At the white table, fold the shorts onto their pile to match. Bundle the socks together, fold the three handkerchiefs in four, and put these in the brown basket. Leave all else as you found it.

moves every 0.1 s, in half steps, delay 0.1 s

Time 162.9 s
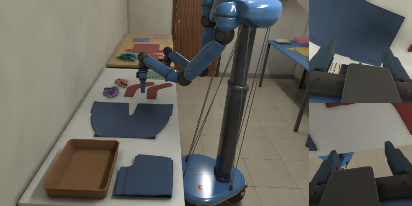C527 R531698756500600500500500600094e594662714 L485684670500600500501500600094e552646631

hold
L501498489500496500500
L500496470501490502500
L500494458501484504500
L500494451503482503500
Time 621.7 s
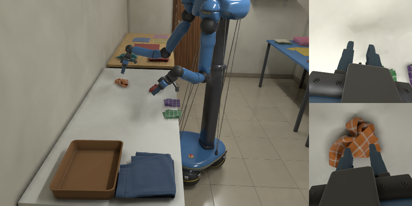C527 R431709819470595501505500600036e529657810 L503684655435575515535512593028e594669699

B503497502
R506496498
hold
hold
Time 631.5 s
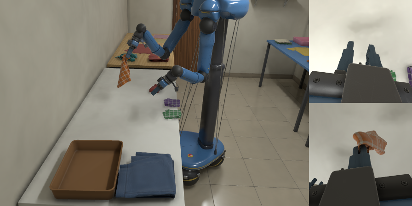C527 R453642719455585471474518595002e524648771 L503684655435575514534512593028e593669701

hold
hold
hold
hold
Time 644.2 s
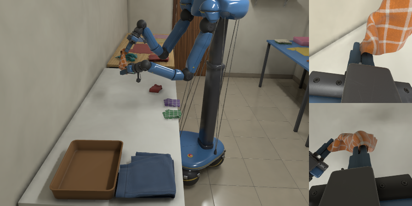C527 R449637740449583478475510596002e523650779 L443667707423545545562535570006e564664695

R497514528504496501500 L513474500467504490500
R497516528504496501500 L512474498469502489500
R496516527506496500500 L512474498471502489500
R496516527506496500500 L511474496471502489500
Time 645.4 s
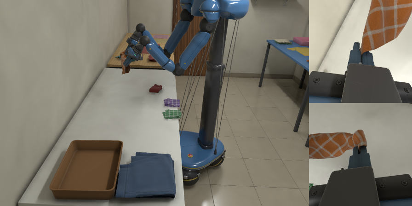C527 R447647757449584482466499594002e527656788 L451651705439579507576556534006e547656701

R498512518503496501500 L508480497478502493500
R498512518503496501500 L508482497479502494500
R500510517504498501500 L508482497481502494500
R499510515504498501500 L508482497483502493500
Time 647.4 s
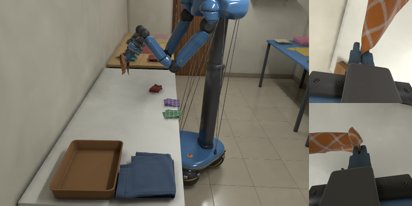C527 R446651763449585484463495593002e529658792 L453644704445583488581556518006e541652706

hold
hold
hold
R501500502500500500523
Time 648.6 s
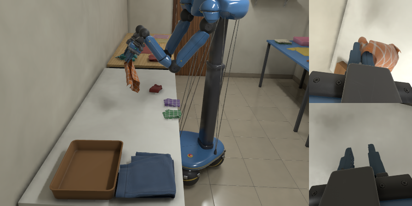C527 R446651763449585484463495593039e529658792 L453644704445583488581556518006e541652706

R513476519
R521474525500498500500
R526482527499496503500
R532498525498490507497
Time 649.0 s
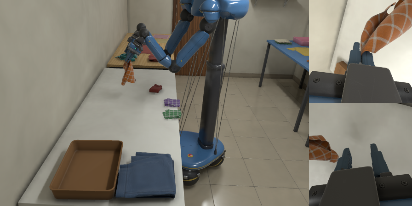C527 R449647767449585484462495593040e528657793 L453644704445583488581556518006e541652706

R539518521498484511500
R544532519496480514500
R546538516497476516500
R546540516497478516496
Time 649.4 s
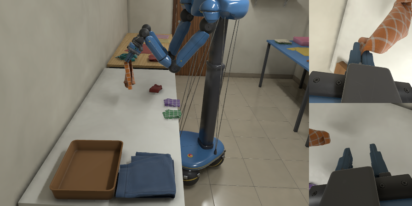C527 R457650771445580476453494588037e540663799 L453644704445583488581556518006e541652706

R542538513496480514500
R538534512498482513500
R532530512498484511500
R524522509499488509500
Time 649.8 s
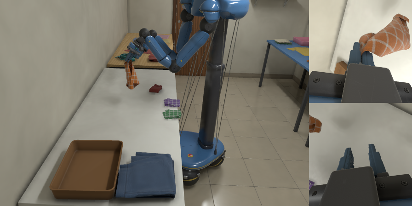C527 R466659775441573466440489580033e560668805 L453644704445583488581556518006e541652706

hold
hold
hold
hold
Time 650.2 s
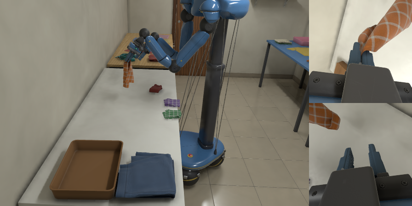C527 R469661776440570462437487576033e567669806 L454644704445583488581556518006e541652706

hold
hold
R501500502
hold
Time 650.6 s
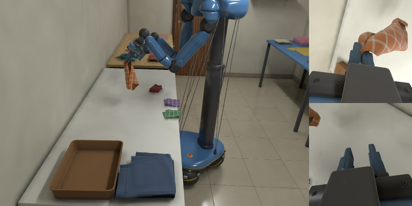C527 R469661776440571462437487576033e567669806 L453644704445583488581556518006e541652706

hold
hold
hold
hold
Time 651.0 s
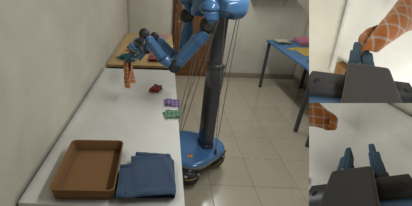C527 R469661776440571462437487576033e567669806 L453644704445583488581556518006e541652706

hold
hold
hold
hold
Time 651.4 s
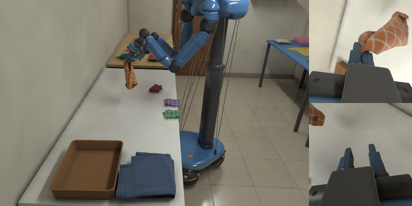C527 R469661776440571462437487576033e567669806 L453644704445583488581556518006e541652706

hold
hold
hold
hold
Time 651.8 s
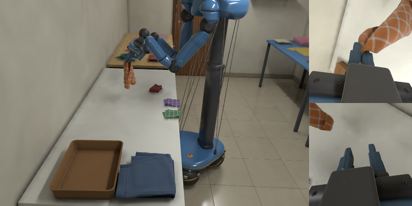C527 R469661776440571462437487576033e567669806 L453644704445583488581556518006e541652706

hold
hold
hold
hold
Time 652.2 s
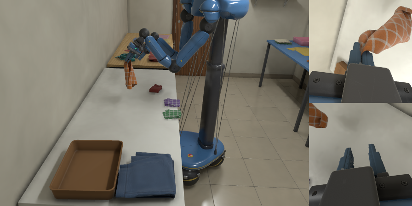C527 R469661776440571462437487576033e567669806 L453644704445583488581556518006e541652706

hold
hold
hold
hold
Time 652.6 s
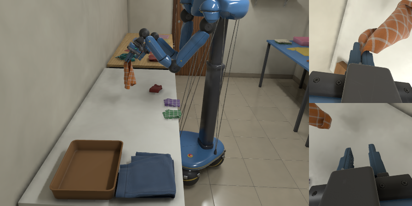C527 R469661776440571462437487576033e567669806 L453644704445583488581556518006e541652706

hold
hold
hold
hold
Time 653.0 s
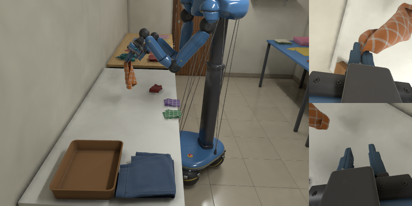C527 R469661776440571462437487576033e567669806 L453644704445583488581556518006e541652706

hold
hold
hold
hold
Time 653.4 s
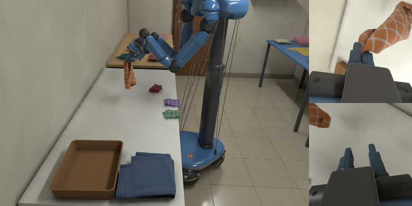C527 R469661776440571462437487576033e567669806 L453644704445583488581556518006e541652706

hold
hold
hold
hold
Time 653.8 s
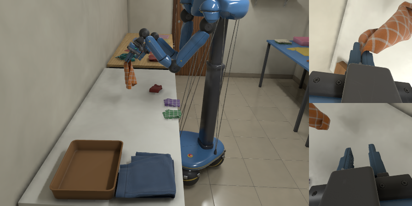C527 R469661776440571462437487576033e567669806 L453644704445583488581556518006e541652706

hold
hold
hold
hold
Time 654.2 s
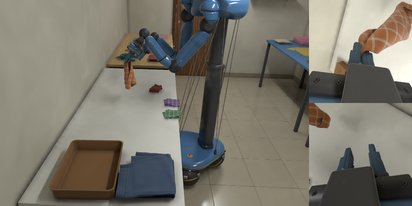C527 R469661776440571462437487576033e567669806 L453644704445583488581556518006e541652706

hold
hold
hold
hold
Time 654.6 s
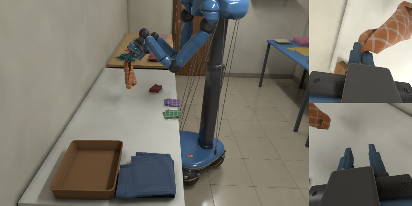C527 R469661776440571462437487576033e567669806 L453644704445583488581556518006e541652706

hold
hold
hold
hold
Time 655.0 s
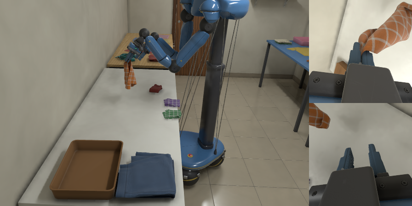C527 R469661776440571462437487576033e567669806 L453644704445583488581556518006e541652706

hold
hold
hold
hold
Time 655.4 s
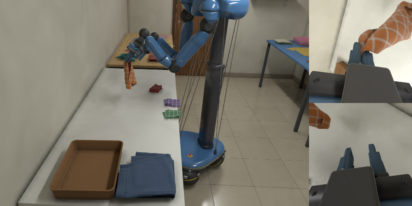C527 R469661776440571462437487576033e567669806 L453644704445583488581556518006e541652706

hold
hold
hold
hold
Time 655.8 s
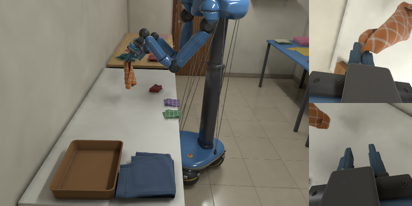C527 R469661776440571462437487576033e567669806 L453644704445583488581556518006e541652706

hold
hold
hold
hold
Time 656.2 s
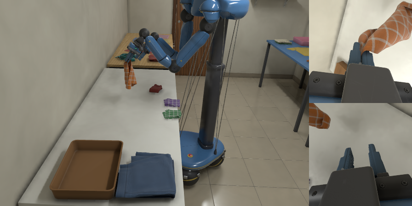C527 R469661776440571462437487576033e567669806 L453644704445583488581556518006e541652706

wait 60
R499508503496492501500 L501500510500502500500
R497516503492484503497 L503500520500504500500
R497520503491480503500 L504498524500504500500
R498522505491480505500 L504498524500504500500
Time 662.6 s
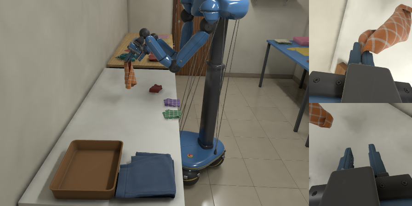C527 R468664776443569455431489572033e568669806 L454644706445583489581556516006e542652707

R498522505489480506500 L505500526500506500500
R497524503489478506500 L505500528500506500500
R497526503489476506500 L505498528500506500500
R495526504489476504500 L506498530500506500500
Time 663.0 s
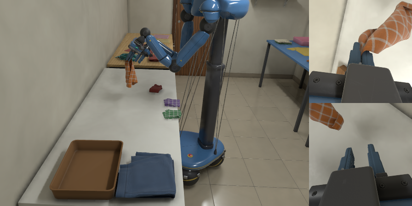C527 R468669777449562441420491560030e569669807 L455644712445583491582556513006e542653709

R494528502489474504500 L505500532500508500500
R493528498487472506500 L505500534500508500500
R488526489487472505500 L506500536500508500500
R485524480485472501500 L506498536500506500500
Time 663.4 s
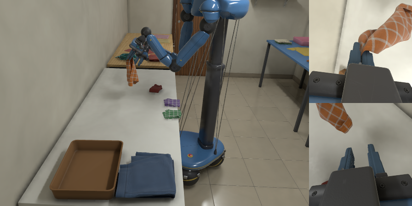C527 R466676777460554426410493543030e565669807 L456644720444583494582556508006e543653711

R482522472485472499500 L505498534502508499500
R480520467485472499500 L503500535502508499500
R478520461487472498500 L505500534500508500500
R478518461487472498500 L505500534500508500500
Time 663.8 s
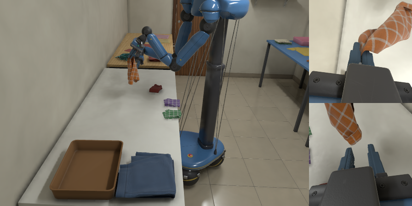C527 R462681770478544413403497523030e554667809 L457644727444583497583556504006e543653714

R479516465487474498500 L507500533500506500500
R480516467487476500497 L507498532500506500500
R483514470489478499497 L505498528500506500500
R484514472489478498497 L505500528500506500500
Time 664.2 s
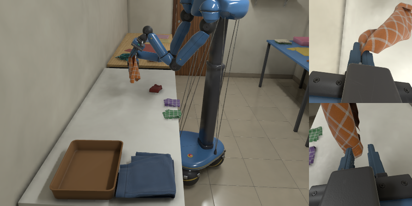C527 R457684762496535406400499504030e540664810 L458644734444583500583556500006e544653717

R485514474489480499497 L505500526500506500500
R485512475491480499500 L504500524500506500500
R485512475491482499500 L504500524500506500500
R487510479491484499500 L503500522
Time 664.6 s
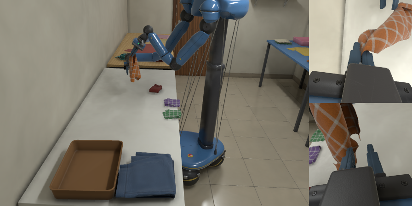C527 R454687756512527405401500487027e527658809 L459644740444583502583556496006e544652719

R494506487496490499500 L502498512500502500500
hold
hold
hold
